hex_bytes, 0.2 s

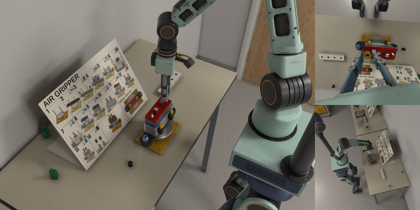R 41 866 902, 0 100 0, -19 0 -98, 33. Base. Camera 1054, 1 72 69, 100 -1 0

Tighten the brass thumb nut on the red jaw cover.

7FD7FC7FF8047FF7F3E32800800800
